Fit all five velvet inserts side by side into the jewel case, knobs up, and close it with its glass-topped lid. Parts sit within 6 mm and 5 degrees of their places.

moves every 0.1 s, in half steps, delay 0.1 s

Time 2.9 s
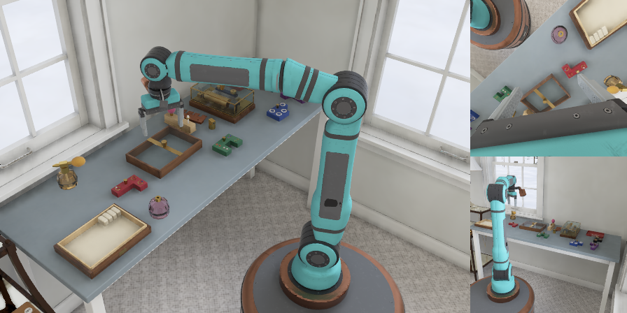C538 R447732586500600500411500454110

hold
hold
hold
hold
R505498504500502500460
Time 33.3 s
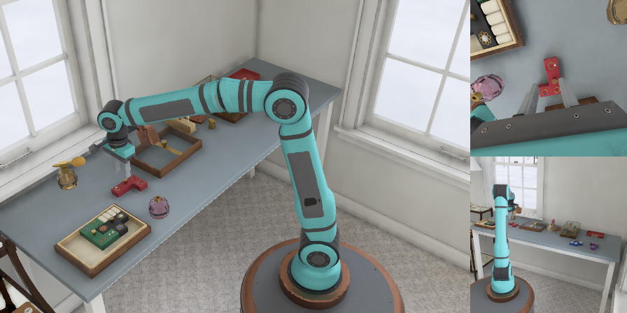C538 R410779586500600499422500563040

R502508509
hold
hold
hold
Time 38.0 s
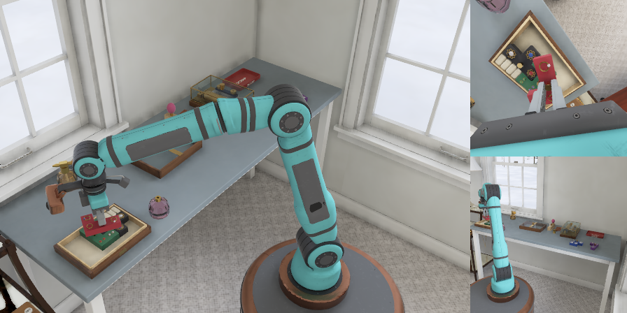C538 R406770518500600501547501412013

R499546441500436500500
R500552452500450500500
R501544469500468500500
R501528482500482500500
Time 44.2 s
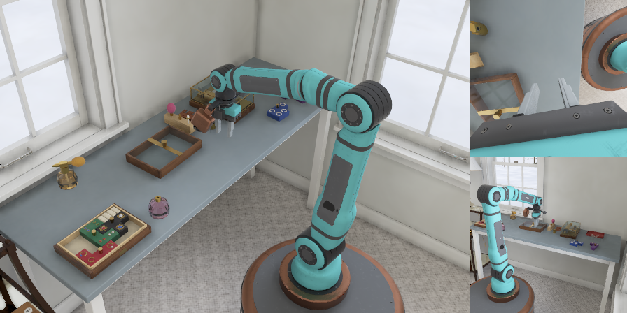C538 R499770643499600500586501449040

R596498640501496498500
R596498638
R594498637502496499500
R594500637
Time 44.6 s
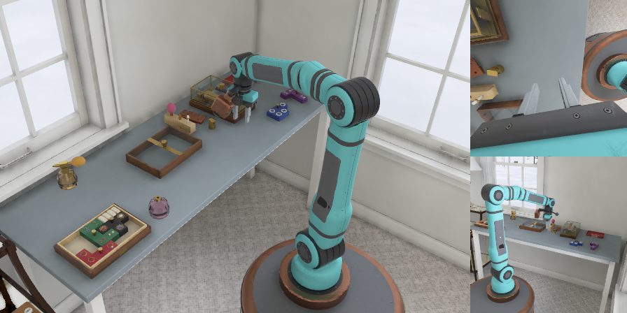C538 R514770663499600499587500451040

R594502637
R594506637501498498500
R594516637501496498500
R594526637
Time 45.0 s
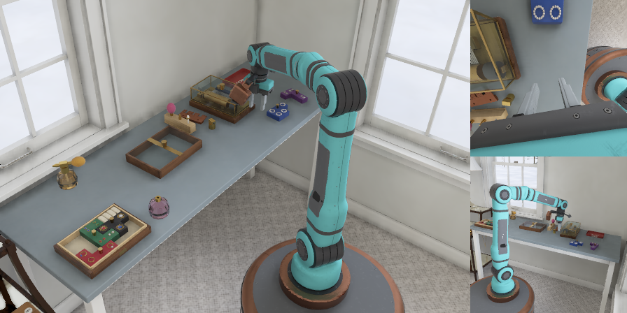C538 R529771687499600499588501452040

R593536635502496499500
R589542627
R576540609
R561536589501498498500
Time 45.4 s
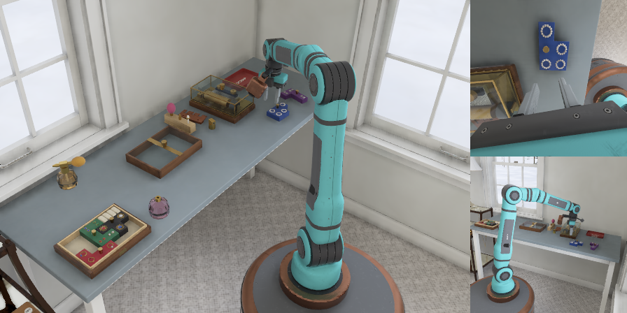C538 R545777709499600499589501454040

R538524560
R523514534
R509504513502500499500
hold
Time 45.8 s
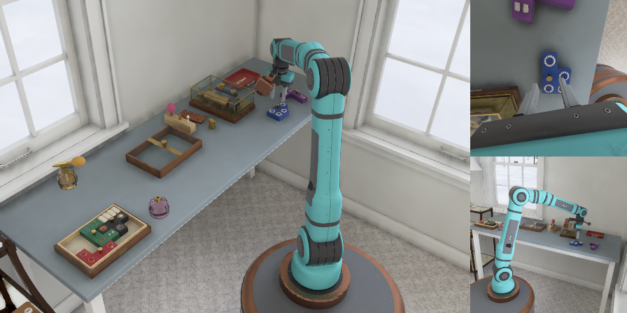C538 R552781719499600499589500455040

hold
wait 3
R497498497
hold
hold
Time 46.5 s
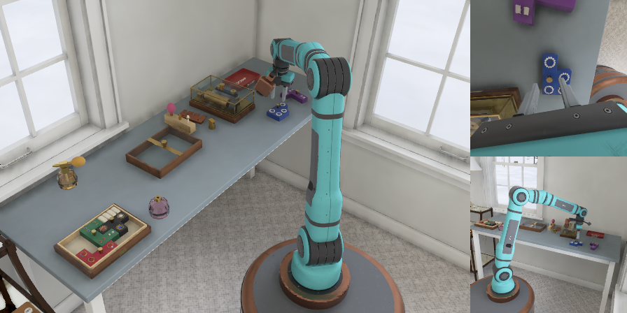C538 R552782720500600500589500455040

hold
R501514496
R502528494501500498500
R502542494
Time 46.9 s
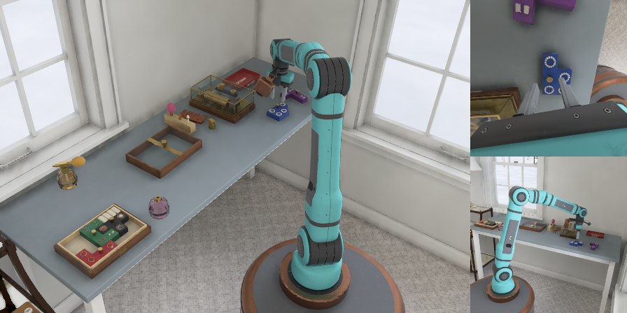C538 R552783719500600500589500455040

R499540496500500500486
R499532498500500500500
R499520498
hold
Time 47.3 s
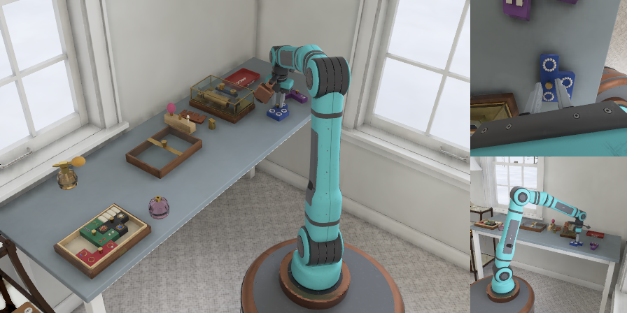C538 R552790719500600500589500455026

R501502498
hold
R501498498500500500474
hold
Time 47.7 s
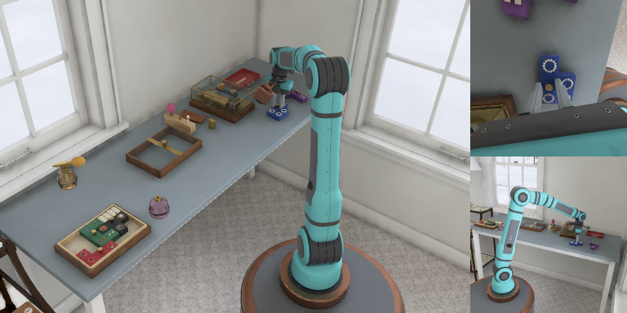C538 R552791719500600500589500455016

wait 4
R499486498
R499468498
R494436492
R488408484500502500500
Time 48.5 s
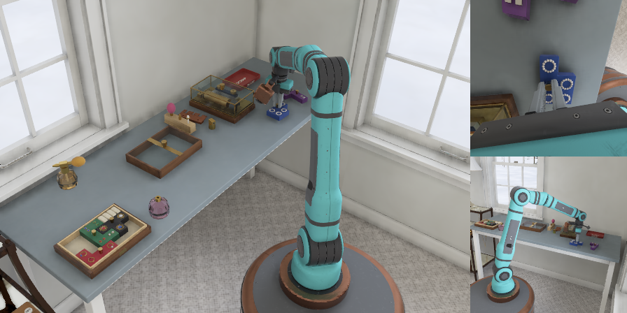C538 R552789719500600500589500455013

R470390462500508500500
R450388437500514500500
R426408407500520500500
R411434385500524500500
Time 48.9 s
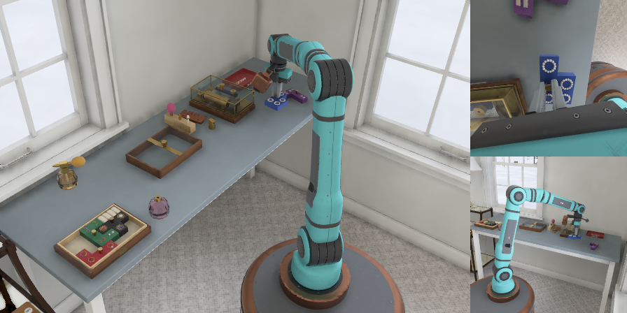C538 R548773714500600500587500451013

R402464374500526500500
R399482371500526500500
R397494371499526502500
R397498371499526502500
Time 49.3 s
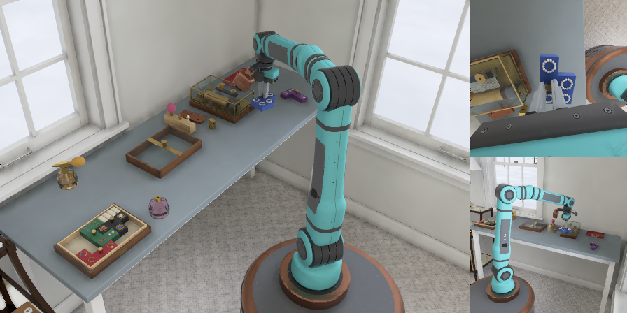C538 R532764694501600500579499439013

R397498371499528502500
R398500369499528502500
R398500369499528502500
R398500369499526502500
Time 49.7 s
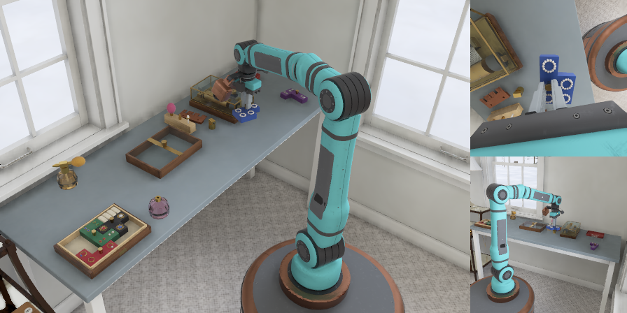C538 R512764669501600501566500425013

R397498371499526502500
R397500371499526502500
R397500371499528502500
R399498371499528502500
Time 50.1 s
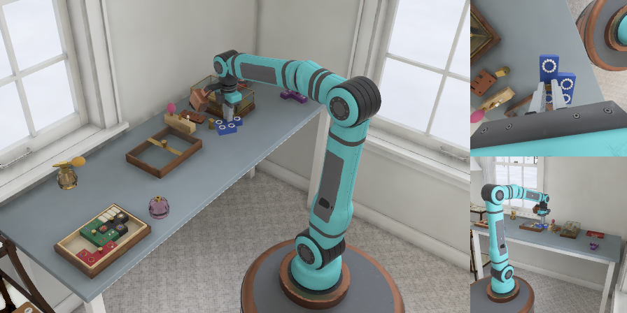C538 R497764650501600501555500417013

R399498371498528501500
R398500369498526501500
R398500369498526501500
R398500369499526502500
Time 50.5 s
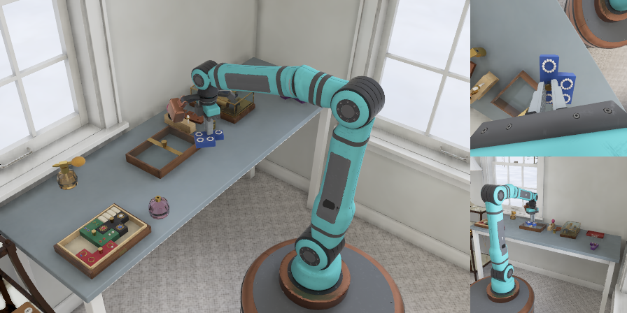C538 R479764628501600501541500409013

R397498371499528504500
R397498371499528504500
R397498371499528502500
R397500371498528501500
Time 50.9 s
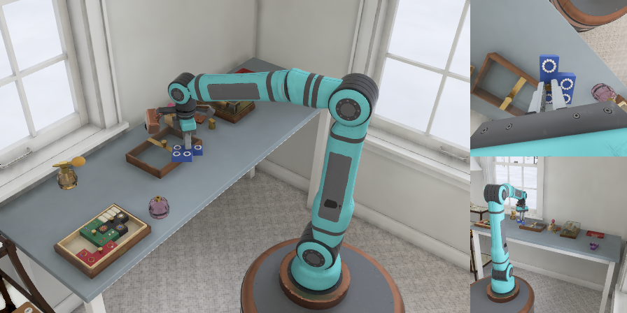C538 R461764606501600501525501403013

R397500371498528501500
R397500371498528501500
R398500369499526502500
R398500369499526502500
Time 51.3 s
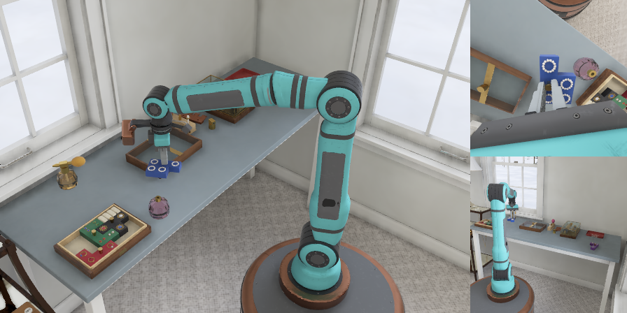C538 R444764584501600500509500400013

R398498369499526502500
R397498371498528501500
R397500371498528501500
R397504371498528501500
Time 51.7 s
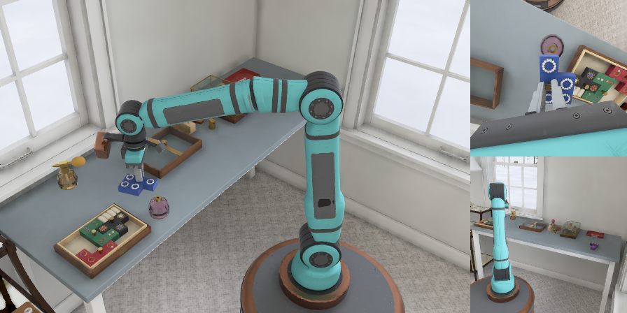C538 R424764559500600500491500400013

R397512371499528502500
R397520371500528500500
R400532374500526500500
R407542380498524499500
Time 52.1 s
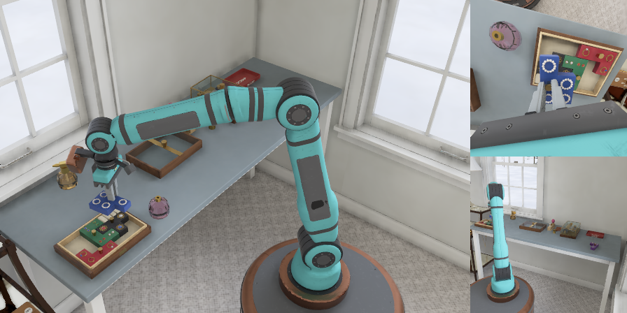C538 R409766540500600500476501403013

R420552398498520501500
R437554418499518502500
R459548448499512502500
R478540468
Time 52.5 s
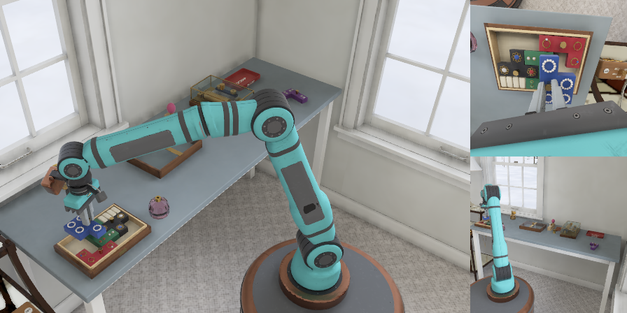C538 R394774521501600500464500407013

R493526489
R499514496
hold
hold
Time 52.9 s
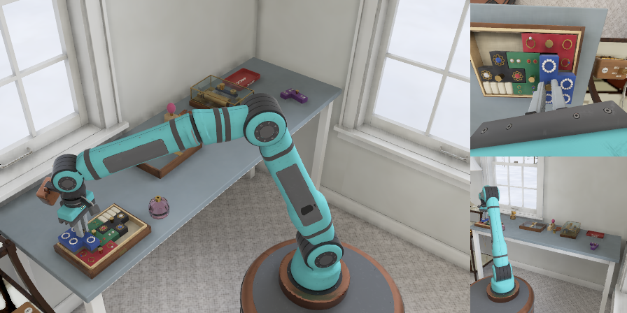C538 R391780518500600500461500408013

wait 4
R504496501
R506496502
hold
hold
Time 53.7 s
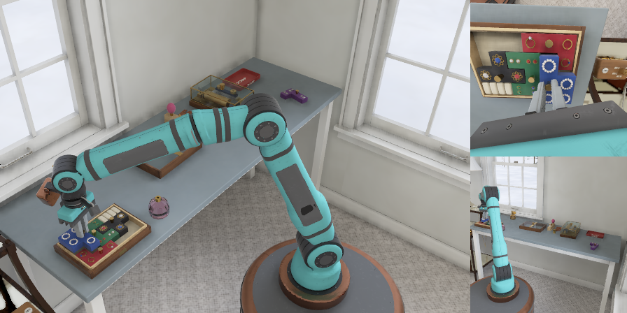C538 R391781518500600500462500408013

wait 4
R502498499
R502500499500502500500
R502504499
R502508499
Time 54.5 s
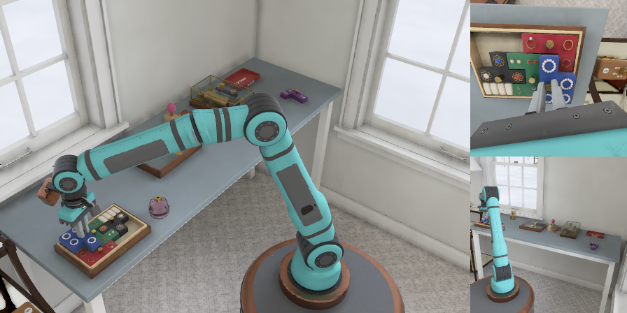C538 R391781518500600500461500408013

R502510499
R502510499
R502510499
R502510499
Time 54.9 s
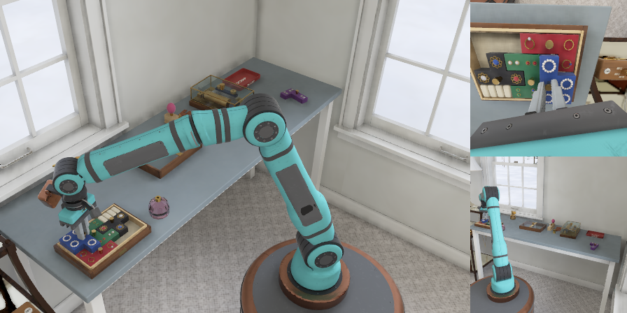C538 R391783518500600500461500408013

R502512499
R502512499
R502512501
R502510501
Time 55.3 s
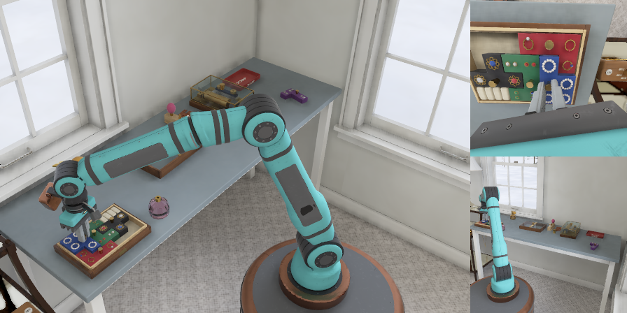C538 R391786518500600500461500408013

R502510501
R502508499
hold
hold
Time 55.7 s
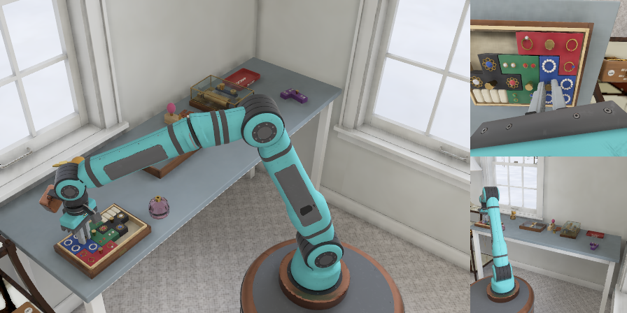C538 R391788518500600500461500408013

R502496499
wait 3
R502498501500500500512
hold
hold
R502496499
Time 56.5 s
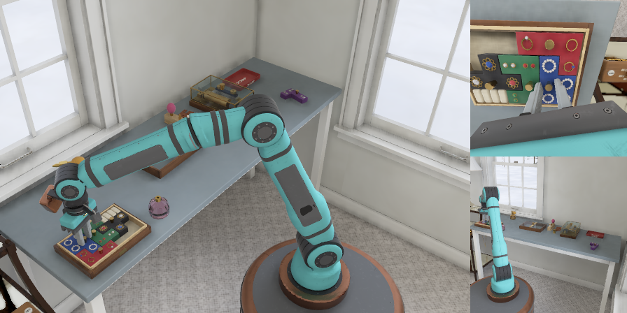C538 R391788518500600500461500408025

hold
R502488499
R502478499
R505452504
R511428512499498502515
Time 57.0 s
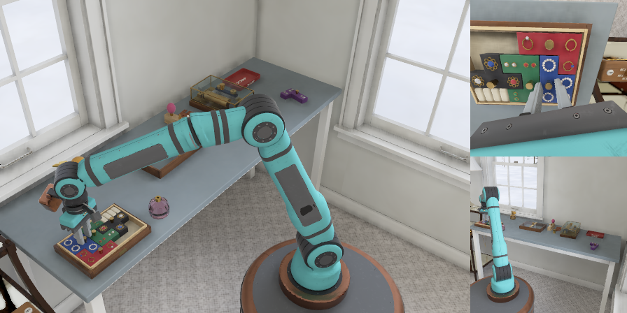C538 R391786518500600500461500408025

R531416536499494502500
R554418564500490500500
R581440600500486500500
R601466622500484500500
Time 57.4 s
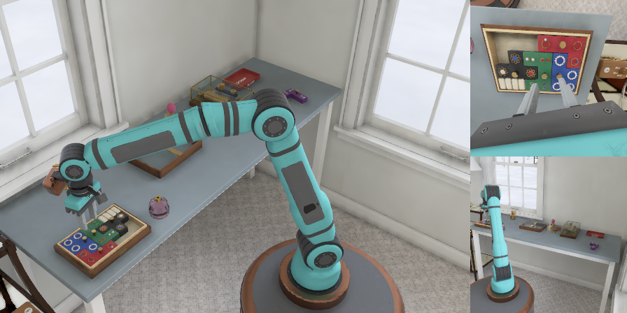C538 R397773525500600500464500407040

R615488639500482500500
R619494645500480500500
R620496647502480501500
R620498647502480501500
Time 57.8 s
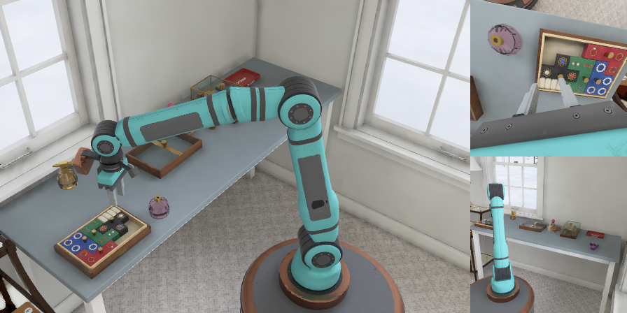C538 R416770548500600499475499403040

R620498647502480501500
R620498647502480499500
R620498647502480499500
R620498649502480499500
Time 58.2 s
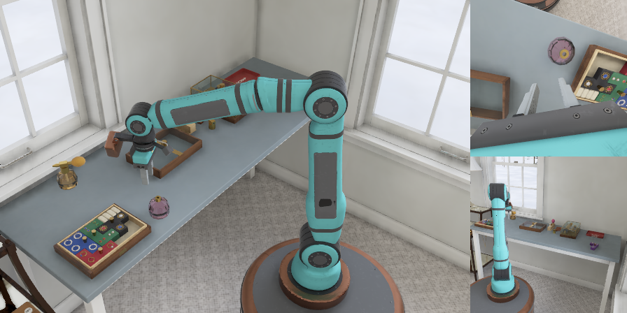C538 R439771577500600499488499401040

R620498649502480499500
R620496649502480499500
R619496647502480499500
R619496647502480501500
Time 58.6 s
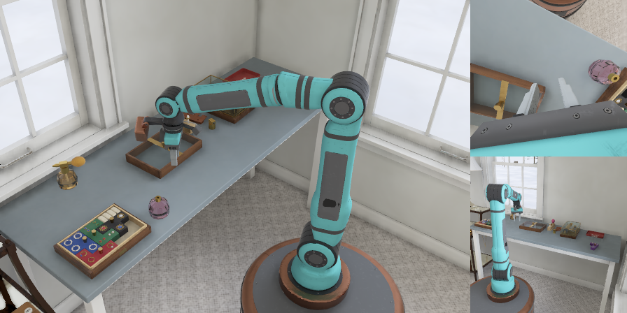C538 R456771599500600499498499400040

R620498649502480499500
R620498649502480499500
R620498649502480499500
R620498649502480499500
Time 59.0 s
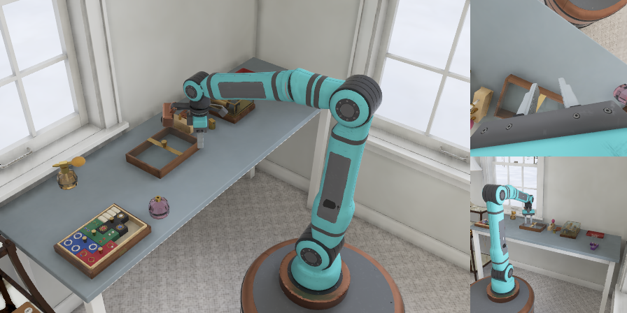C538 R476770625499600499510499401040

R620498649502480499500
R620498649502480499500
R620498649501480498500
R620498649501480498500
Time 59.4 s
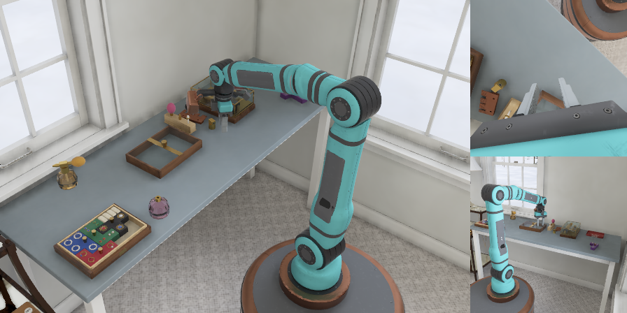C538 R497770650499600499522500402040

R619498651502480499500
R619498651502480499500
R619496651502480499500
R619498651503480497500
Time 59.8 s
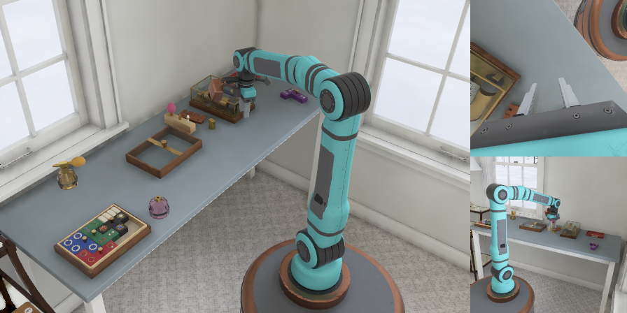C538 R517770675499600499533500406040

R619498651503480497500
R620498649503480497500
R620502649501480498500
R619506651501480498500
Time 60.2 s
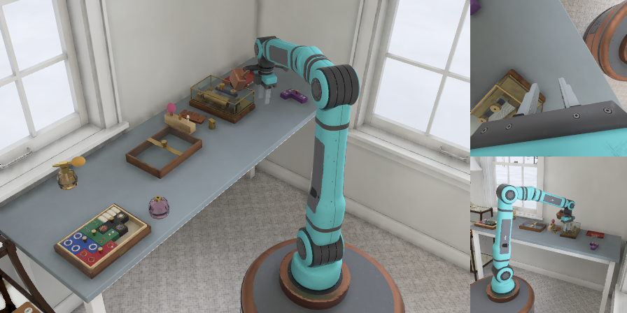C538 R537770701499600500545500410040

R619516651501480498500
R619524651502480499500
R617534646502480499500
R612540641502480499500
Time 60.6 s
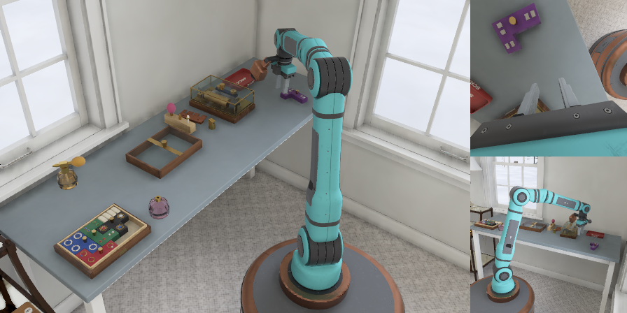C538 R558773726499600499555500416040

R596540623501484498500
R576536600501486498500
R551526568
R530516538502494499500
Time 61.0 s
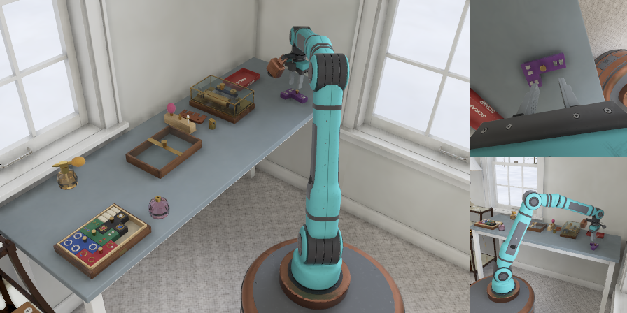C538 R574780747499600499563500422040

R512506516
hold
hold
hold
hold
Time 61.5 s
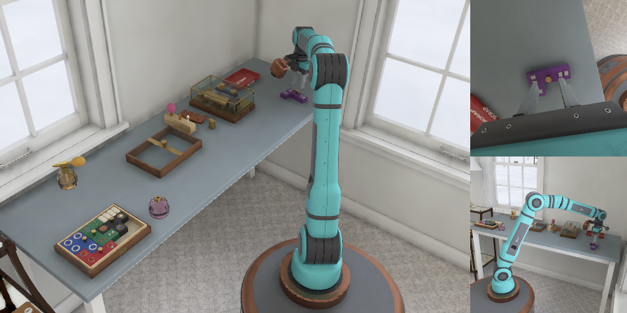C538 R576782750500600500564500423040

hold
hold
R497496497
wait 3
R499512498
R499528498501500498500
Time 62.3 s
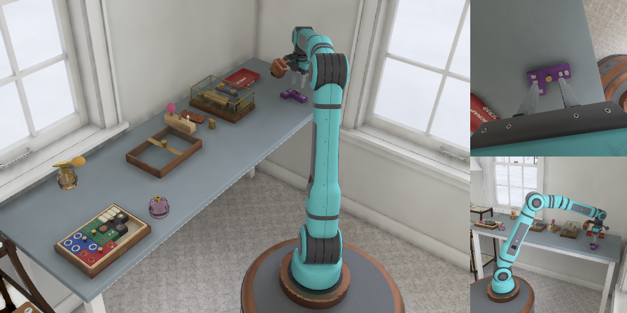C538 R576782750500600500564500423040

R499542498
R499540498501500498486
R501532498500500500500
R501520498
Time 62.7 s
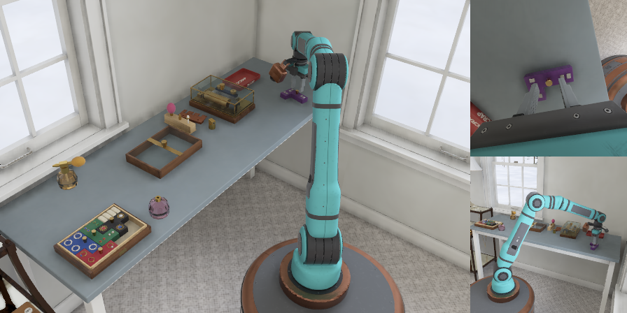C538 R576788750501600500564500423039

R501510498
hold
hold
R499496498500500500474
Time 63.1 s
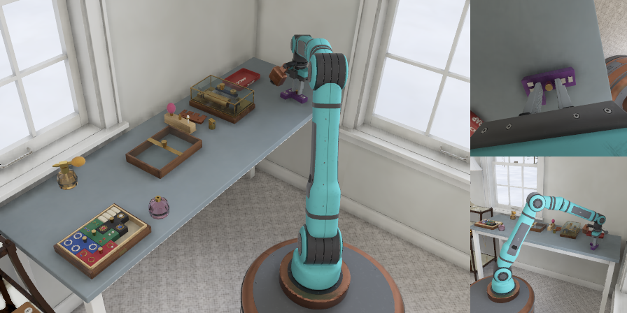C538 R576791750500600500564500423026

hold
hold
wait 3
R499486498
R499468496
